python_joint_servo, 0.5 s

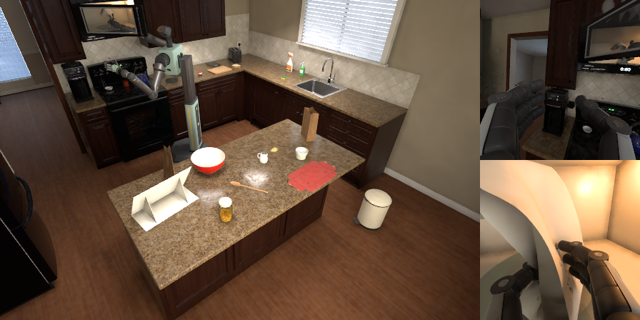R joints 108 8 -73 30 5 -76 149, 860 -344 1705, 61 -79 -1, -79 -61 1, 26, tips 0 -31 145, 23 6 147, 0 12 148, -23 21 147. L joints 8 31 54 120 -64 7 152, 532 443 1467, 88 -40 27, -42 -91 1, 47, tips 0 33 145, 23 -32 147, 0 -32 147, -23 -31 146. Torso joints 927. Base. Camera -1175 2983 2303, 13 -80 -59, -99 -15 0
right.servo_j([1.877, 0.145, -1.276, 0.522, 0.091, -1.327, 2.594])
right.gripper.move(0.026)
right.move_thumb(0.000, -0.031, 0.145)
right.move_index(0.023, 0.006, 0.147)
right.move_middle(0.000, 0.012, 0.148)
right.move_ring(-0.023, 0.021, 0.147)
left.servo_j([0.147, 0.546, 0.942, 2.091, -1.115, 0.128, 2.658])
left.gripper.move(0.047)
left.move_thumb(0.000, 0.033, 0.145)
left.move_index(0.023, -0.032, 0.147)
left.move_middle(0.000, -0.032, 0.147)
left.move_ring(-0.023, -0.031, 0.146)
torso.move(0.927)
base.move(0.000, 0.000, 0.000)

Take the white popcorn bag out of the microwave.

right.servo_j([1.873, 0.267, -1.281, 0.778, 0.116, -1.399, 2.555])
right.gripper.move(0.004)
right.move_thumb(0.000, -0.029, 0.145)
right.move_index(0.023, 0.000, 0.147)
right.move_middle(0.000, 0.001, 0.146)
right.move_ring(-0.023, 0.009, 0.146)
left.move_middle(0.000, -0.031, 0.147)
left.move_ring(-0.023, -0.031, 0.147)
